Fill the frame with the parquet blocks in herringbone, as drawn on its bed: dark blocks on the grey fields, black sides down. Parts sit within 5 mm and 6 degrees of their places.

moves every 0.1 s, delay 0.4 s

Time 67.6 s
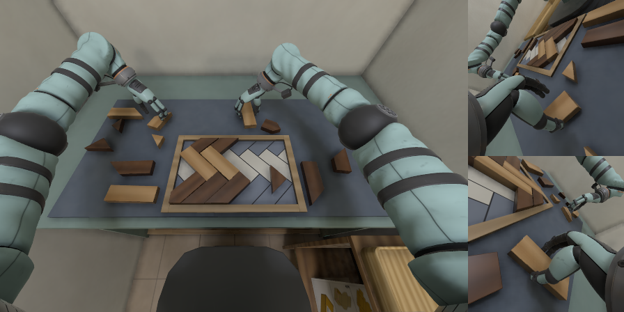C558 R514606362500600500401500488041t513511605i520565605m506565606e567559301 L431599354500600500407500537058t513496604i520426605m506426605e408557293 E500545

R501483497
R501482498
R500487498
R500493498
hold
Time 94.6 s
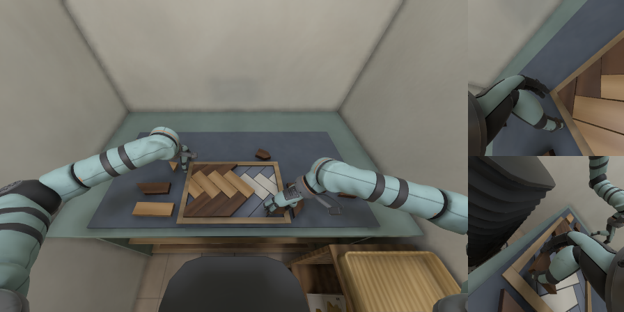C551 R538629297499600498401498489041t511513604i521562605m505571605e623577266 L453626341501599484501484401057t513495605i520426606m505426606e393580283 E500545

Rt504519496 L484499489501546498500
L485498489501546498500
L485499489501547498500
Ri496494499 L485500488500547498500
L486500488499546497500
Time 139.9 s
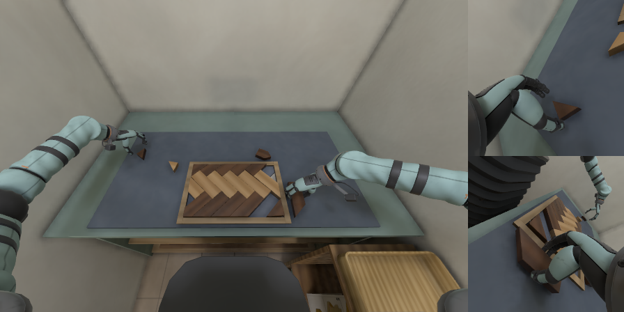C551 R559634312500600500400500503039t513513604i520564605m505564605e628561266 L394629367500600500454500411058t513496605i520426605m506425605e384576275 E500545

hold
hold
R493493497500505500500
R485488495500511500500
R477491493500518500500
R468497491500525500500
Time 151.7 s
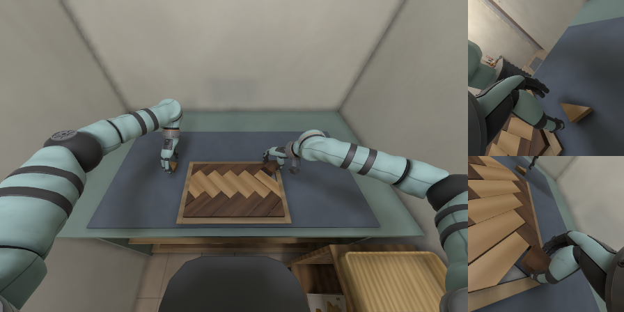C551 R539629342500600499429500571039t513513604i520564605m505564605e613573281 L439628344502600500511500599058t512496605i520425605m506425605e418564303 E500545

hold
R500499499
hold
hold
L499498497
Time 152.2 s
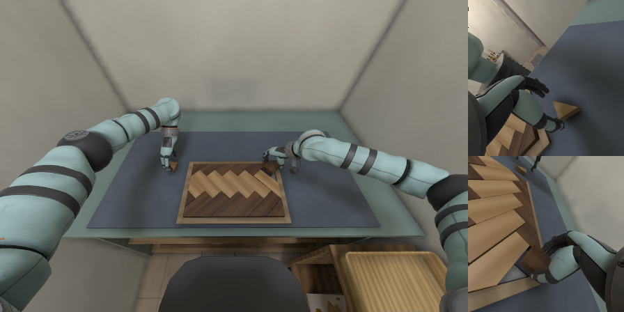C551 R539629342500600500429500571039t513513604i520564605m505564605e614573281 L437629347500600500507500600058t512496605i520425605m506425605e421565304 E500545

hold
hold
L500499498
hold
hold
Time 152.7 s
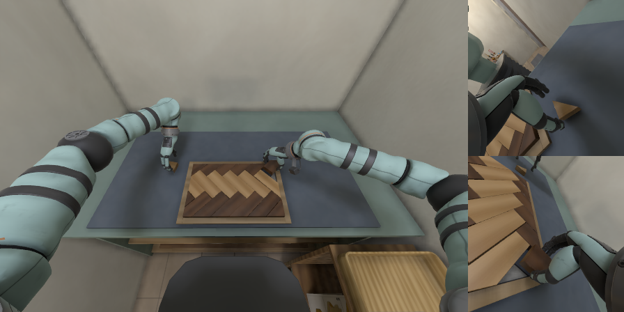C551 R539629342500600499429500571039t513513604i520564605m505564605e613573281 L437629347500600500507500600058t512496605i520425605m506425605e421565304 E500545

R498499500 L500504498
R497501501501500500500 L500510498
R498503500 L499512498
R499504499 L499511498t500498500i500504500m500503500
R500505499 L500507498t500492500i500510500m500508500
R499505498 L500503498t500489500i500513500m500512500
R497503498 Lt500489500i500513500m500512500
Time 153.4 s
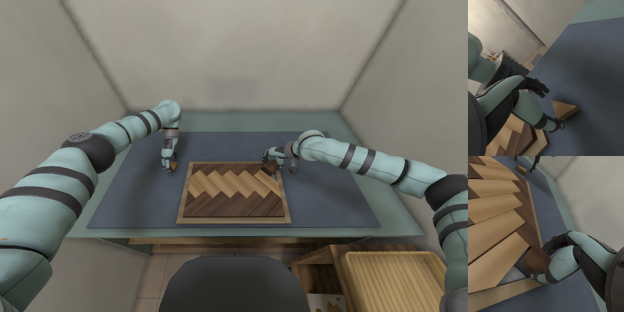C551 R539630343500600500429500571039t513513604i520564605m505564605e613574282 L437632347500600500507500600058t512496605i520425605m506425605e422567304 E500545

R495500498 Lt500490500i500512500m500512500
R496500497501500503500 L500498499t500490500i500505500m500505500
R499501497503500507500 Lt500503500i499499500m500505500
R502502497505500511500 Lt501497499i499503499m500501499
R503502497506500513500 Lt501489497i498509498m500505498
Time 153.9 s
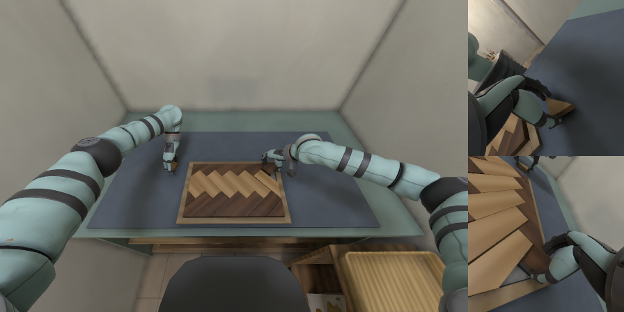C551 R538633343500600500429500571039t513513604i520564605m505564605e612576282 L437636346500600500507500600038t513487605i520437605m506436605e424570303 E500545

R503500498504500509500 Lt502480495i499512497m500507497
R503499499502500504500t503523495
Lt501482495i498513497m500506498
Lt501483496i497514497
Lm500503500
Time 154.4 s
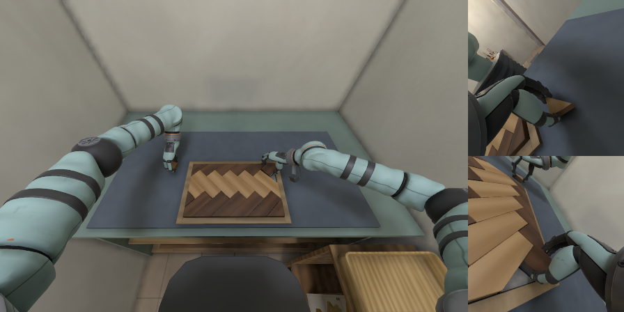C551 R538634342485599507430484570039t513513604i520564605m505564605e615580276 L437636347500600500507500600030t513484605i520441605m505442605e424570303 E500545

R500499499 Lt501484496i496516496
hold
L500498498t501483495m501503499
L500495498i497517495
L500491498
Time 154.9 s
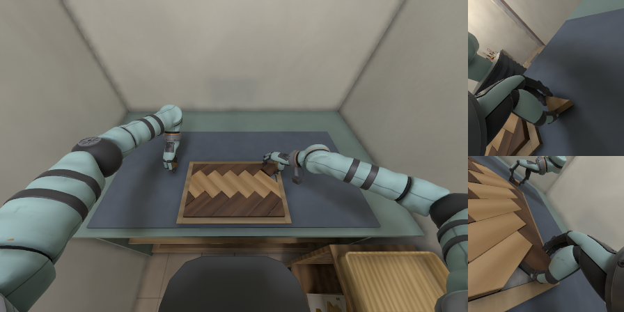C551 R538634342481598508431481570039t514513604i520564605m505564605e616580275 L437636347500600500507500600023t513479604i522440606m505448603e424570304 E500545

L500485498
L499482498
L499486498
L500492499
L500496499
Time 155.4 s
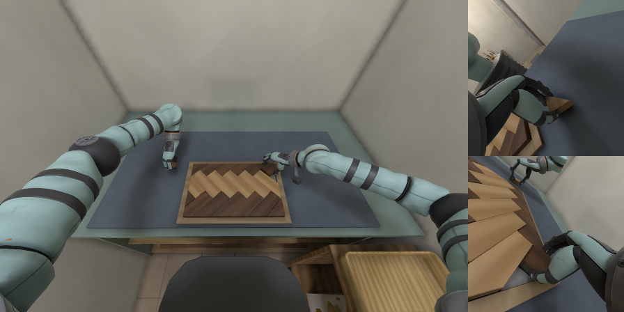C551 R538634342481598508431481570039t514513604i520564605m506564605e616580275 L438634346500600500507500600023t513479604i522441606m505448604e423569303 E500545

hold
hold
Rt501517497i499492499m499492498 L509492497500493500500
Rt500506500i500497500m500497500 L520488496500486500500
Rt500499500i500501500m500501500 L532491495500477500500
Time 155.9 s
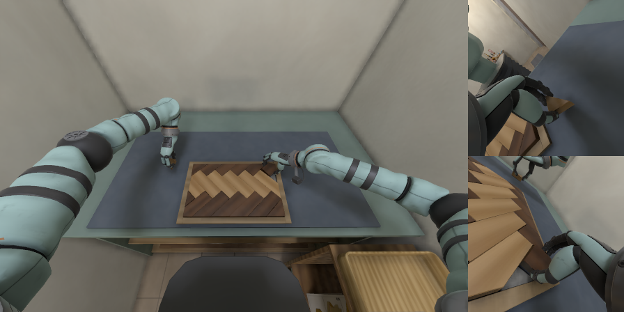C551 R538634342481598508431481570039t514513604i520564605m506564605e616580275 L437629347500600500507500600023t512479604i523441606m505448604e421566304 E500545

Rt500499500i500501500m500501500 L543496494500469500500
R500497499t500499500i500502500m500502500 L551498493500463500500t502482495i495517495m500502500e500511498
R500494499t500498500i500502500m500502500 L556499492500460500500
R499491498t500495500i500505500m500506500 L558499492500458499500
R500488498t499494500i500506500m500506500 L558499492500457498500
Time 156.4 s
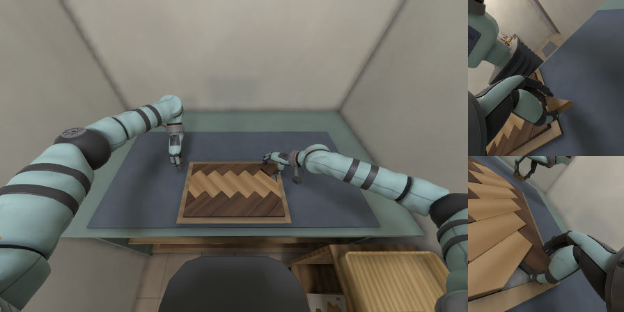C551 R538634342481598508431481570042t514511605i521566605m506566605e616580275 L448626345499600500480500598023t512479604i523441606m505448604e421564304 E500545

R504487497500499499500t499496500 L558498492500457498500
R509486495499498498500 L558498492500458499500e499502499
R516480491498497497500 L559499493501457499500e505496503
R523474488498496496500 L559501493501457499500e512491506
R527469486498495495500 L558501492501458498500
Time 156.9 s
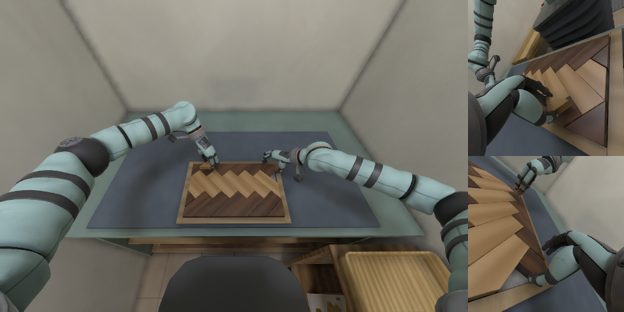C551 R539631342481598508431481570053t514506605i521571605m505572605e617578275 L480626342499600499417500555023t513479604i521441606m504448604e418569302 E500545

R529467485498495494500 L556500492501460498500
R529466486498494494500i499500500 L555500492501461498500e541492509
R529468486498494494500 L554501492501462498500e547509504
R525470487498495494500 L549501493502465498500
R521474488498496495500 L542501494502469498500
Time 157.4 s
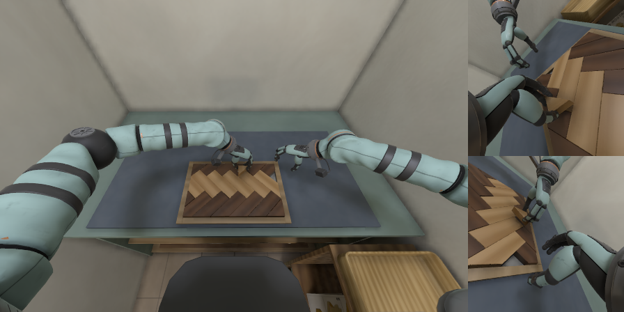C551 R551618336488599504425488565055t513505605i521573605m505573605e624565271 L512627338499600498402499478023t513479604i521441606m504448604e423564305 E500545

R515481492499497496500 L530501496502478499500
R508488496499498498500 L516500498502487500500
R502494498499499499500 L506500499502494500500
hold
hold
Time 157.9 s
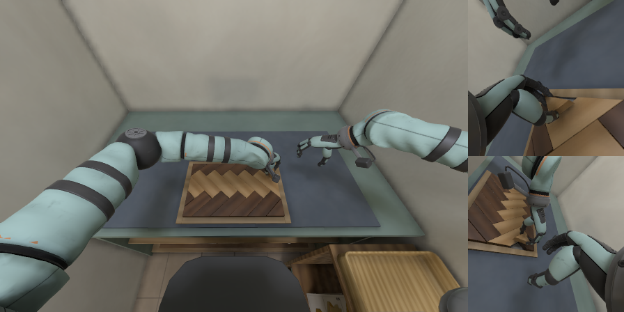C551 R565603330498600501419498558055t513505605i520573605m505573605e630549261 L538628335503600499435501424023t513479604i521441606m504448604e447566307 E500545

L499498499
R500498498
Lt501483495i497518494m502501500
hold
L499499500
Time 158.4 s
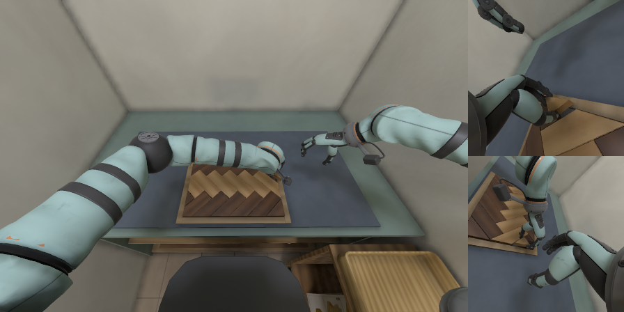C551 R567601329500600500418500557055t513505605i520573605m505573605e630547260 L541629335502600501441502419023t513479604i521441606m504448604e454568305 E500545

hold
hold
L499499498502500503500
L499500498504500506500
L499502499
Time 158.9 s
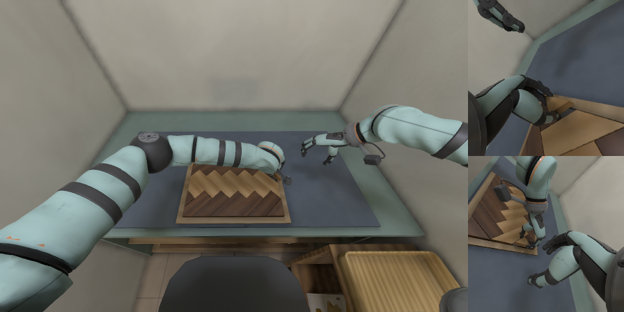C551 R567601329500600500418500557055t513505605i520573605m505573605e630547260 L541629335502600501441502419023t513479604i522441606m505448604e454568305 E500545

L499503499
L499504498
L498504499
L496503499
L495501498501500501500
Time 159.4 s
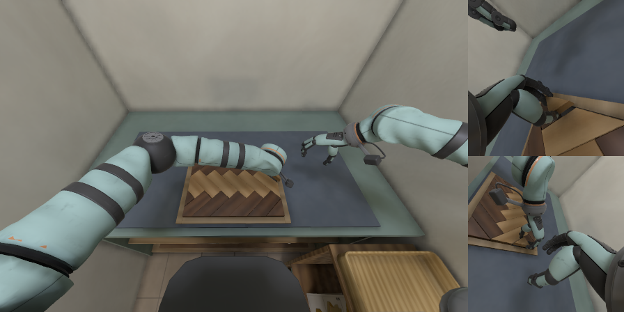C551 R567601329500600500418500557055t513505605i520573605m505573605e630547260 L541630335497600505441502419023t513479604i522441606m505448604e456568305 E500545

L496500498502500503500
L499499498503500507500
L501500497504500511500
L503500497505500513500
L502499497504500510500
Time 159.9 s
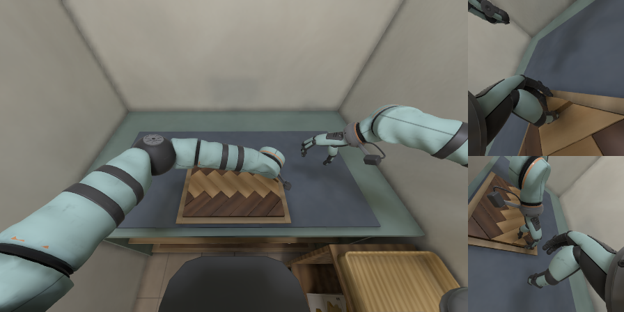C551 R567601329500600500418500557055t513505605i520573605m505573605e630547260 L540633335496600506441502419023t513479604i522441606m505448604e456569305 E500545

L501498498
L500499499501500501500
hold
L499498499
hold
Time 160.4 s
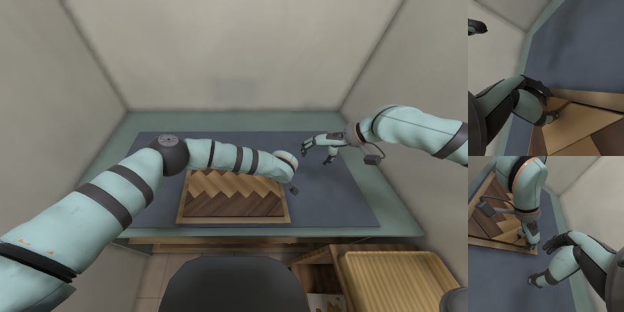C551 R567601329500600500418500557055t513505605i520573605m505573605e630547260 L540633335478597512441497419023t513479604i522441606m505447604e464567303 E500545

Lt501487497i496513496m501501500
L499498499500501500500t500496499i498504499m500501500
Lt500501500i500499500m500499500
Lt500501500i500499500m500498500
Lt500502500i500499500m500497500
L499498499500499500500t500502500i500498500m500497500
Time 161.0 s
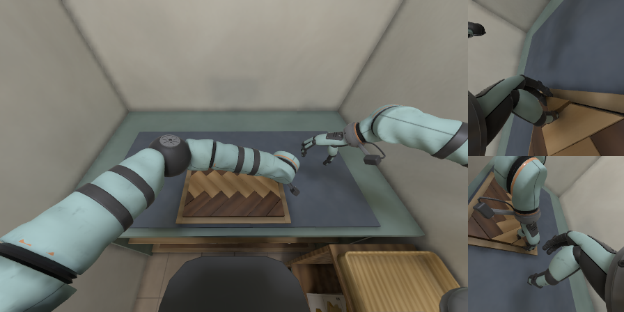C551 R567601329500600500418500557055t513505605i520573605m505573605e630547260 L541633335478597513441497419023t513480604i522441606m505448604e465567303 E500545

Lt500505500i499496500m500491501
Lt500510500i499490499m501482500
Lt500510500i498490499m501480500
L499497499t500506500i498494499m500490500
L499494499t500503500i498499500m500498500
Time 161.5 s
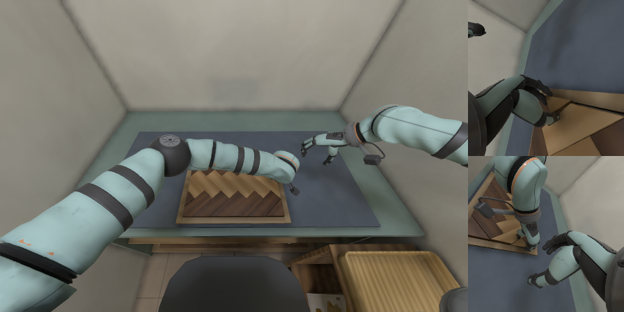C551 R567601329500600500418500557055t513505605i520573605m505573605e630547260 L541633335477597513441497419029t512482604i523437606m505445604e465567303 E500545

L499491499
L498490499e499493501
L490490498500501499500e490491505
L479491497499502499500
L466490497498503498500
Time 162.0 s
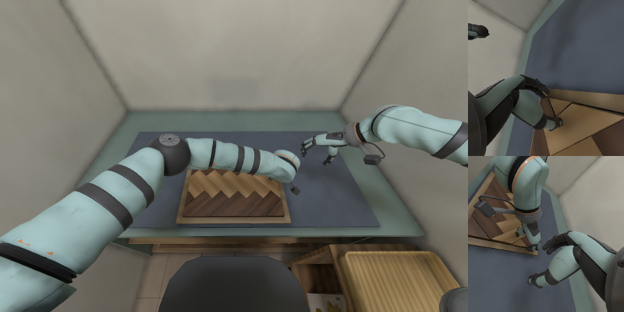C551 R567601329500600500418500557055t513505605i520573605m505573605e630547260 L541632335477597513441497419052t512492604i520428605m505428605e465567303 E500545

L455486497498504497500
L445484497498504497500
L440483497498505497500
L438483496497505497500e433483494
L438482496497505497500e435480487
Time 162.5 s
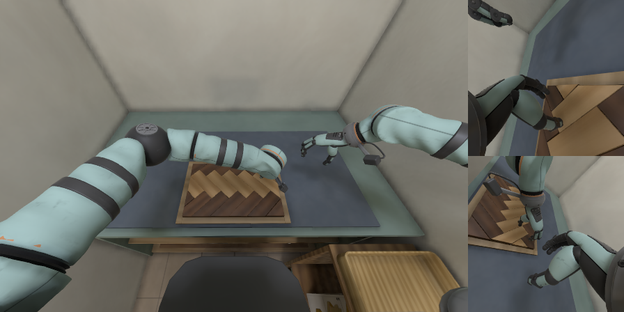C551 R567601329500600500418500557055t513505605i520573605m505573605e630547260 L529627334481597512438498422052t512493604i520429605m506428605e454563307 E500545

L438482496497505497500
L438482496496505498500
L438482496496505498500
L438482496497505497500
L438482496497505497500
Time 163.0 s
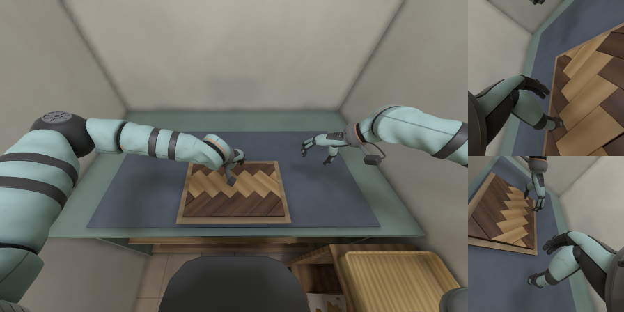C551 R567601329500600500418500557055t513505605i520573605m505573605e631547260 L498618332488599510431499428052t512493604i520429605m506428605e418555305 E500545

L438483497497505497500
L438483497497505497500
L440482497496505498500
L448484498497505498500
L458487498498504498500
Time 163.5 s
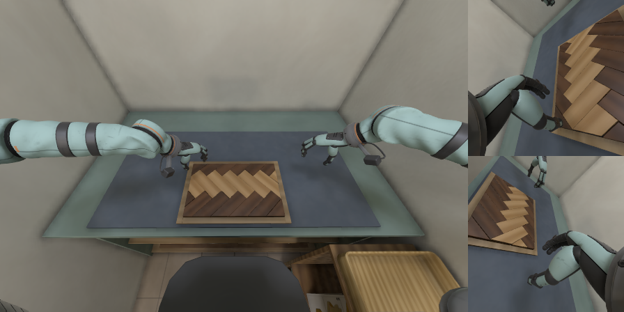C551 R567601329500600500418500557055t513505605i520573605m505573605e631547260 L464609330495600505424499435052t512493604i520429605m506428605e387543285 E500545

L472491499
L486495499499501500500
L494497499
hold
hold
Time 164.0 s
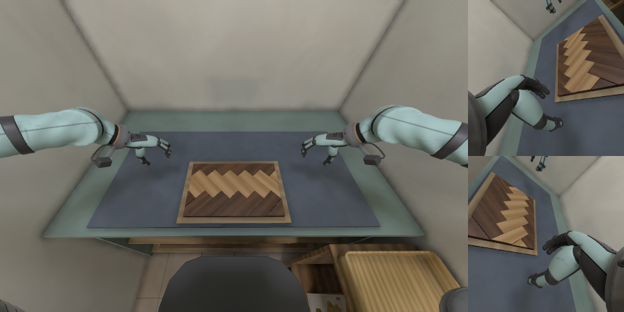C551 R567601330500600500418500557055t513505605i520573605m505573605e631547260 L437601329500600501419500442052t512493604i520429605m506428605e374535263 E500545

hold
hold
L501499499
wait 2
L500499499
hold
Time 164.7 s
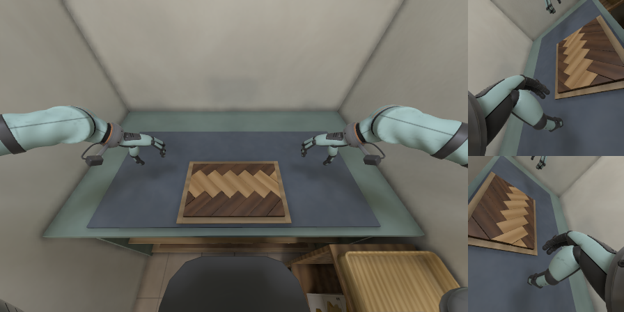C551 R567601329500600500418500557055t513505605i520573605m505573605e631547260 L434601329499600500418500442052t512493604i520429605m506428605e373535261 E500545

hold
hold
hold
hold
hold
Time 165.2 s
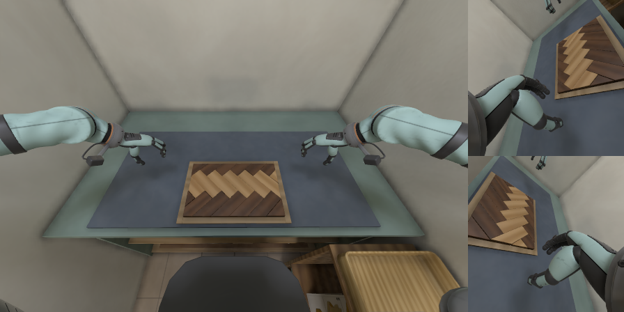C551 R567601329500600500418500557055t513505605i520573605m505573605e631547260 L434601329499600500418500442052t512493604i520429605m506428605e373535261 E500545

hold
hold
hold
hold
hold
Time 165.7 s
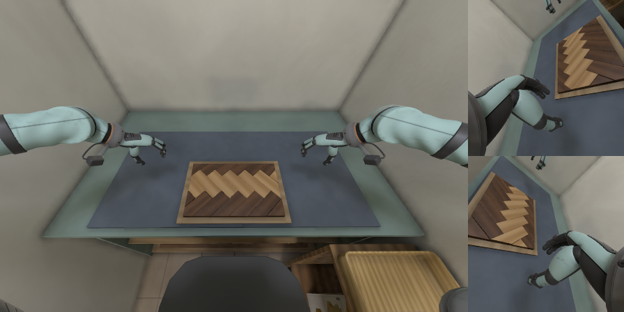C551 R567601329500600500418500557055t513505605i520573605m505573605e631547260 L434601329499600500418500442052t512493604i520429605m506428605e373535261 E500545

done
